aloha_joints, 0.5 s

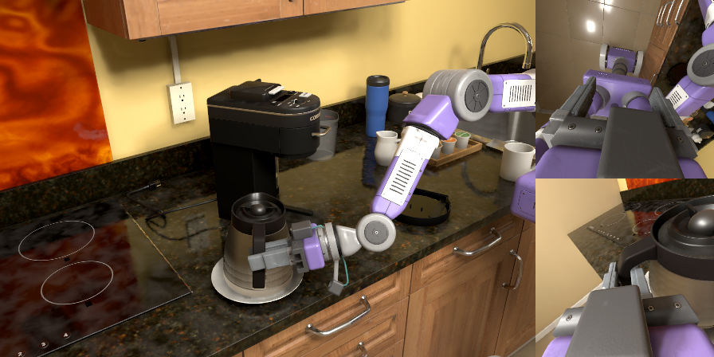R joints 3 72 -9 69 38 -51 -25, 743 -318 133, 82 -53 -21, -56 -81 -13, 23. L joints -50 11 -2 90 -13 94 48, 298 -6 481, 0 0 -100, 0 -100 0, 94. Torso joints 366. Camera 1112 326 664, -48 -76 -44, -84 55 -4
[-0.865, 0.200, -0.037, 1.565, -0.227, 1.636, 0.842, 1.00, 0.059, 1.250, -0.151, 1.197, 0.658, -0.891, -0.433, 0.24, 0.366]

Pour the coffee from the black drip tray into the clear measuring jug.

[-0.865, 0.200, -0.037, 1.566, -0.227, 1.636, 0.842, 1.00, 0.057, 1.245, -0.150, 1.217, 0.649, -0.906, -0.415, 0.41, 0.366]
